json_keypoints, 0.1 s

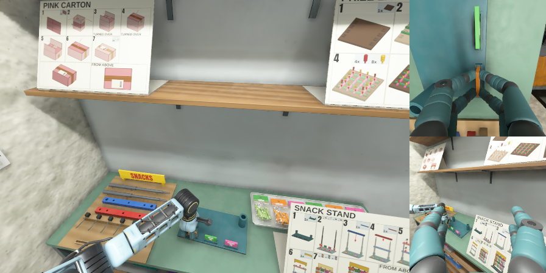R 331 -380 473, 74 67 -5, 67 -74 0, 112, tips 19 -66 131, 19 66 131, -19 66 131, -19 -66 131. L 487 218 50, 8 0 -100, -99 -8 -8, 0, tips 19 8 131, 19 -9 131, -19 -8 131, -19 8 130. Base. Head 20 32. Camera 136 29 775, 80 29 -53, 34 -94 0
{"right": {"points": [241.7, -459.8, 479.0, 286.8, -330.7, 472.6, 374.9, -428.6, 472.7], "thumb": [18.7, -65.9, 131.3], "index": [18.6, 65.8, 131.1], "middle": [-18.6, 66.4, 131.0], "ring": [-18.6, -66.2, 131.0]}, "left": {"points": [477.8, 218.1, 169.7, 477.3, 217.6, 49.2, 497.2, 219.3, 50.8], "thumb": [19.0, 7.5, 130.9], "index": [18.6, -8.6, 130.8], "middle": [-18.6, -7.8, 131.1], "ring": [-18.6, 8.3, 129.8]}, "base": [0.0, 0.0, 0.000], "head": [0.348, 0.558]}

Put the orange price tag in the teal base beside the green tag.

{"right": {"points": [242.0, -459.4, 479.1, 287.1, -330.4, 472.5, 375.2, -428.3, 472.8], "thumb": [18.7, -66.2, 130.6], "index": [18.6, 66.1, 130.5], "ring": [-18.6, -66.1, 131.0]}, "left": {"points": [477.9, 219.4, 169.2, 477.6, 218.6, 48.8, 497.4, 220.3, 50.4], "thumb": [19.0, 6.0, 130.0], "index": [18.6, -5.2, 128.8], "middle": [-18.6, -4.8, 129.6], "ring": [-18.6, 5.3, 128.4]}, "base": [0.0, -0.1, 0.000], "head": [0.346, 0.559]}
